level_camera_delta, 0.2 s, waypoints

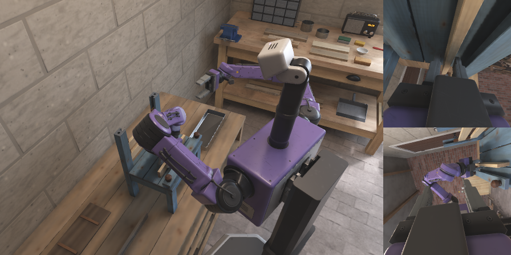R 36 786 1075, -64 0 -77, 0 100 0, 66. L -114 961 785, -21 86 -46, 90 0 -43, 28. Base. Camera 1196, 0 69 72, 100 0 0

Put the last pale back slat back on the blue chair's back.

R500500500 L500500499500500499472 B500500500
